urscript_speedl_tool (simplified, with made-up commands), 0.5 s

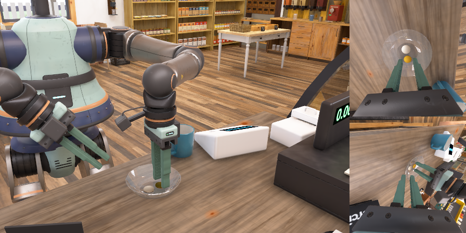R -152 327 564, 68 72 14, 64 -67 39, 12. L -27 395 601, 1 100 0, -52 1 86, 29. Camera 1299, 0 38 93, 100 -1 0

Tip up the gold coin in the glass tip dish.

right: speedl(in_tool([0.000, 0.000, 0.000, 0.00, 0.00, 0.00]), a=5)
right: rq_move(218)
left: speedl(in_tool([0.000, -0.001, 0.024, 0.00, 0.00, 0.00]), a=5)
left: rq_move(164)
